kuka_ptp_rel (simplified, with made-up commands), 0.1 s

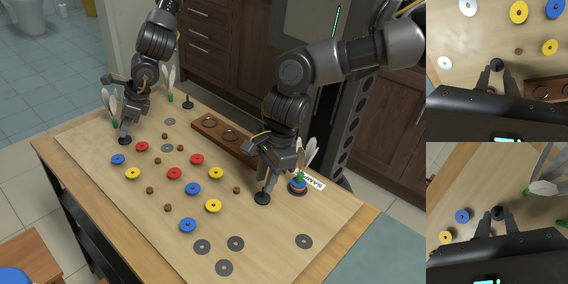R joints 102 2 -127 62 -63 2 3, 712 -163 55, 36 -21 -91, -51 -86 0, 28. L joints 113 31 -126 106 -58 7 -32, 544 250 75, 12 -3 -99, -26 -97 0, 28. Torso joints 616. Base. Camera 969 605 648, -47 -61 -64, -80 61 0

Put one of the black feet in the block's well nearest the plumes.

R: PTP_REL {A1 -0.35, A2 -0.11, A3 -0.09, A4 -0.35, A5 0.19, A6 -0.09, A7 -0.10}
